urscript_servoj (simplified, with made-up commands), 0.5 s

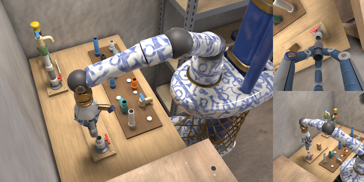R joints -29 49 -41 71 32 71 -41, 621 71 204, -1 1 -100, 87 49 0, 20, tips 0 -19 146, 16 9 145, -15 8 145. Torso joints 554. Base. Camera 681 648 1091, -25 -58 -78, -91 40 0
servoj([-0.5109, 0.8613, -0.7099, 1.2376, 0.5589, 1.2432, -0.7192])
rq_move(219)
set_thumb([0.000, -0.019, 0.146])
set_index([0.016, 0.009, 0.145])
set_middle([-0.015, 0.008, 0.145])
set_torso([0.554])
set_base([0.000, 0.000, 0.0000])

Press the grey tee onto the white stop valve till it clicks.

servoj([-0.5675, 0.8559, -0.7110, 1.3504, 0.5585, 1.1431, -0.8177])
rq_move(246)
set_thumb([0.000, -0.010, 0.142])
set_index([0.008, 0.001, 0.140])
set_middle([-0.008, 0.004, 0.142])
set_base([0.000, 0.000, -0.0002])
